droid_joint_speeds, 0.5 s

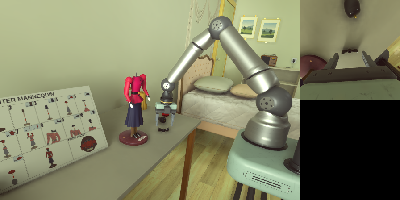R joints 23 41 18 111 -24 31 -117, 514 -69 48, 0 0 -100, -78 -62 0, 73. Torso joints 469. Base. Camera 82 854 487, 48 -83 -29, -85 -52 7

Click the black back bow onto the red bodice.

[-0.04, 0.11, -0.05, -0.02, -0.05, -0.09, 0.03, 0.34, 0.000, 0.000, 0.000, 0.000]
